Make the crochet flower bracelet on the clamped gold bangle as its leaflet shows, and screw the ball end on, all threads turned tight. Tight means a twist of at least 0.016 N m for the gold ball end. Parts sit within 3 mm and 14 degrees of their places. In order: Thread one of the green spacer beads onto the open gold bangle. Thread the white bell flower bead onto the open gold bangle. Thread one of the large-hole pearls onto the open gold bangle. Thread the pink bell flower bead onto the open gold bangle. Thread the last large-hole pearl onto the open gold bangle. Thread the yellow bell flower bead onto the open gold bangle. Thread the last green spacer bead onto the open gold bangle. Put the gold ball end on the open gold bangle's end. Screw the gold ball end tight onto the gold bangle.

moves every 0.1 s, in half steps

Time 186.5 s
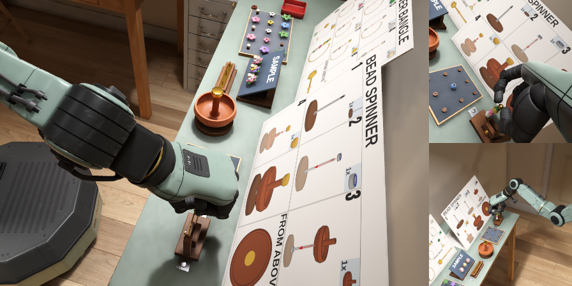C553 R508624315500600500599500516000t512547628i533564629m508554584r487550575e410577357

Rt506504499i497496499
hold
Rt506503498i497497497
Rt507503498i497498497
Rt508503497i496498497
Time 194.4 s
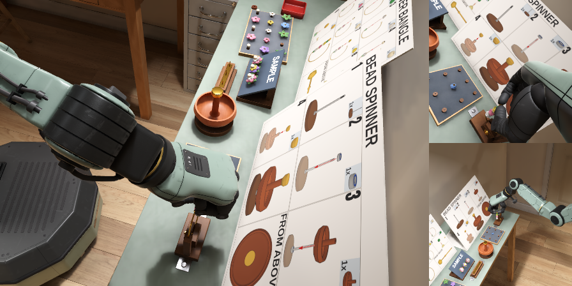C553 R508624315500600500599500516000t522543628i525567630m508553583r487549574e410577357

Rm500500496r500501497
Rr500501497
hold
hold
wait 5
R500500500500508500500
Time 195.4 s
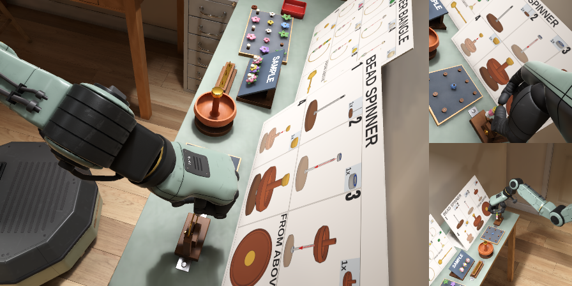C553 R508624315500600500599500516000t522543628i525567631m508553579r487550571e410577357

R500500500500520500500
R498500501500528500500
R500500500500530500500r500501500
R500500500500530500500t501503499i501496498r500501499
R500500500500530500500t501504498m500501498
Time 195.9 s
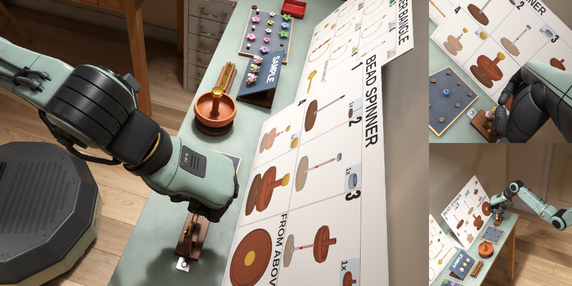C553 R508624315500600500600500492000t522543628i525567631m508553579r487550570e407581361

R500500500500530500500i501496497r500501498
R500500500498530501500t501505498i501495497m500501497
R500500500498528501500r500501498
R500500500500528500500
R500500500500530500500
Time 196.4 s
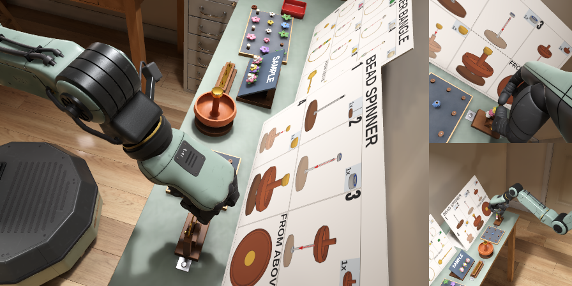C553 R508624315500600500593500464000t521544628i525567631m509554576r487552568e406583366

R500500500500530500500
R500500500500488500500
hold
hold
hold
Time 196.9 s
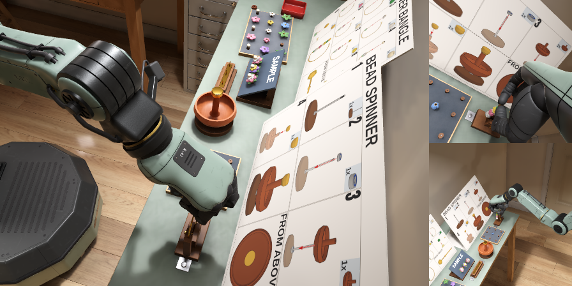C553 R508624315500600501593500463000t522544628i525567631m509554576r487552568e406583366

hold
Rt501503499i500497499
Rt501500500i500499500
Rt500499500i500501500
hold
Rt500498500i500502500
Ri500502500
Rt500497500i500502500
Rt500499500i499503500m500499503r500499502
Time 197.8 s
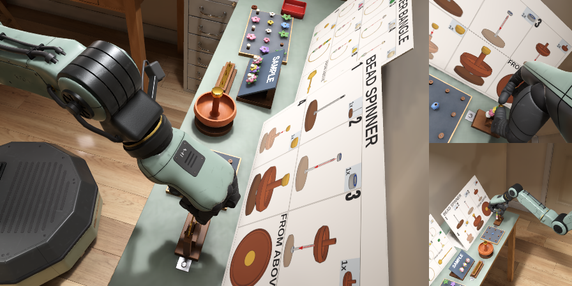C553 R508624315500600501593500463002t522541628i525569631m509554576r487552568e406583366

Rm500499507r500498506
Rt500501500
Rm499500507r500499507
Rm499500507r500499506
Rr500499505
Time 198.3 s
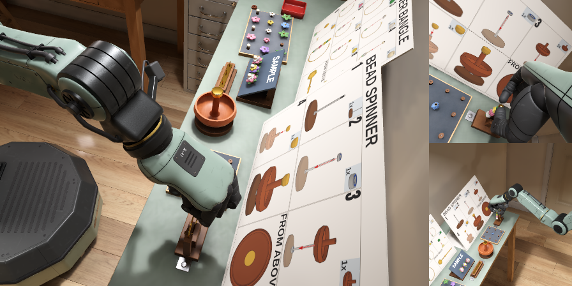C553 R508624315500600501593500463002t522541628i524572631m508553585r487549576e406583366

Rm500500503r500499503
Rm500500502
R500500500500492500500r500500501
R500500500500476500500
R500500500500466500500
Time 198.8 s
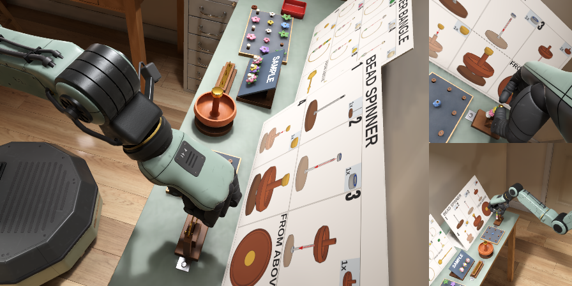C553 R508624315500600500596500471002t522541628i524572631m508552589r487549579e406583365

R500500500500464500500
R502498499500464500500
R500498500502460499500
R499500498502458499500
R499500498500458500500
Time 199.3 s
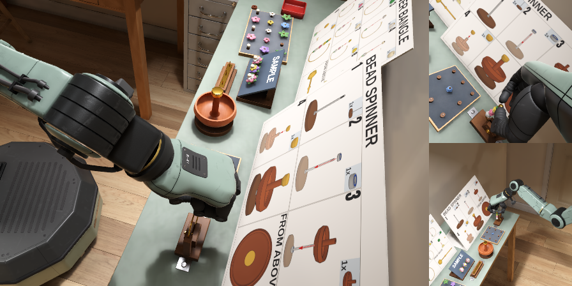C553 R508624315500600500600500509002t522541628i524572631m508552589r487549580e409578358

R500498500500462500500
R500498500502468499500
R500500500502472499500
R500500500500472500500
R500500500500470500500
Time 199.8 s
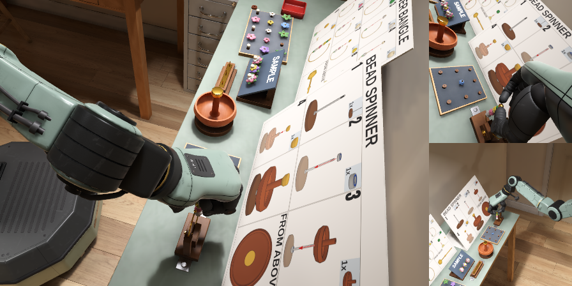C553 R508624315500600500592500540002t522541628i524572631m508552589r487549580e414571351

R500498500500478500500
R500498500501490502500
R498500501
hold
hold
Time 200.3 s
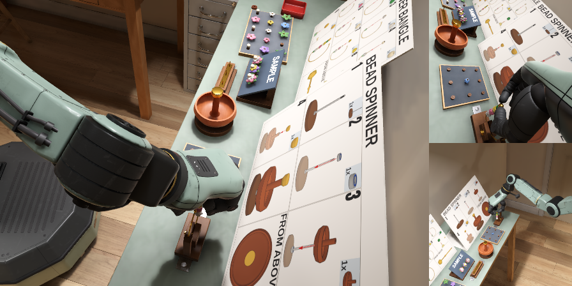C553 R508624315499600500587500549002t522541628i524572631m508552589r487549580e417567349

hold
R501500502
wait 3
Rt501503500i501496499
Rt501505500i501494499
Ri501495500
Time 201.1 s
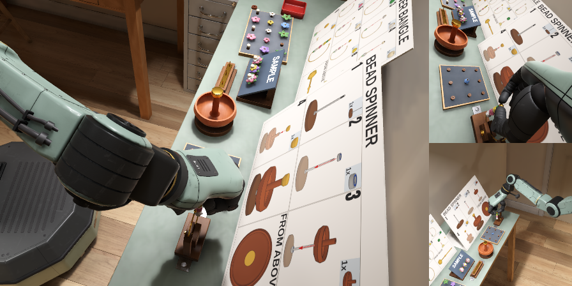C553 R508624315499600500587500549000t522543628i525569630m508552589r487549580e417567349

Rt500500501i500498500
Rt500500499i500499499m500500499
Rt500503498i500497498m500500497r500500497
Rt501505497i501495497m500500496r500500496
Rm500500496
Rt500506497i501494497m500500496r500500497
